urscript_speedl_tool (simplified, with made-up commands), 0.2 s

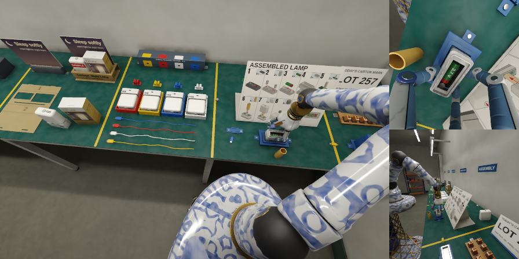R 398 736 379, -4 100 -3, 10 3 99, 46, tips 0 -38 146, 22 18 145, -22 18 145. Base. Camera 788, 0 88 47, 100 0 0

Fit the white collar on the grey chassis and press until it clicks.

speedl(in_tool([-0.001, 0.003, 0.023, 0.00, 0.00, 0.00]), a=5)
rq_move(198)
set_thumb([0.000, 0.000, 0.000])
set_index([0.000, 0.000, 0.000])
set_middle([0.000, 0.000, 0.000])
set_base([0.000, 0.000, 0.00])
